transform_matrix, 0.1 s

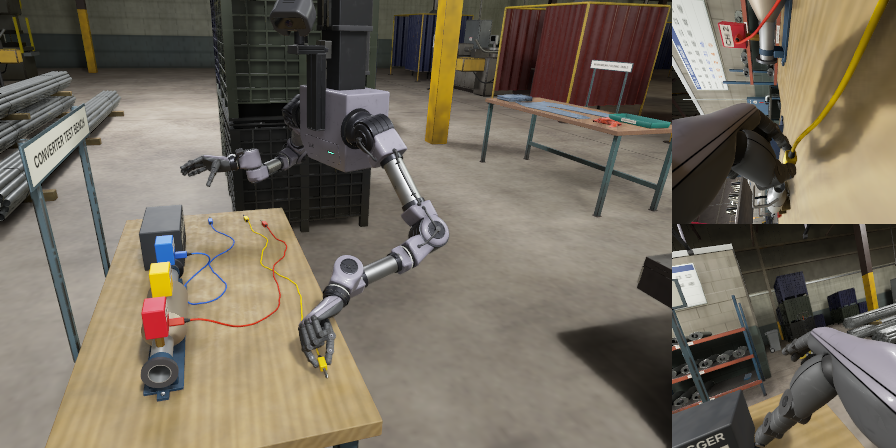R 412 -346 198, 83 31 -47, 50 -78 37, 96, tips 15 -12 123, 26 105 124, 5 106 125, -16 106 122, -40 102 103. L 477 606 39, 24 74 -63, -97 19 -16, 3, tips 15 -33 124, 21 -59 126, 5 -43 68, -11 -40 60, -27 -38 55. Base. Camera 921 1277 708, -53 -75 -39, -82 57 2
right matrix: 0.256 0.502 0.826 0.412 0.544 -0.781 0.307 -0.346 0.799 0.371 -0.473 0.198; gripper: 0.096; thumb: 0.015 -0.012 0.123; index: 0.026 0.105 0.124; middle: 0.005 0.106 0.125; ring: -0.016 0.106 0.122; little: -0.040 0.102 0.103
left matrix: -0.001 -0.970 0.245 0.477 -0.645 0.188 0.741 0.606 -0.764 -0.157 -0.625 0.039; gripper: 0.003; thumb: 0.015 -0.033 0.124; index: 0.021 -0.059 0.126; middle: 0.005 -0.043 0.068; ring: -0.011 -0.040 0.060; little: -0.027 -0.038 0.055
base: 0.000 0.000 0.000

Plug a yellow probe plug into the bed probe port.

left matrix: -0.002 -0.970 0.244 0.477 -0.644 0.188 0.741 0.606 -0.765 -0.156 -0.625 0.059; gripper: 0.000; thumb: 0.017 -0.041 0.122; index: 0.020 -0.051 0.123; middle: 0.005 -0.043 0.066; ring: -0.011 -0.041 0.058; little: -0.027 -0.039 0.053
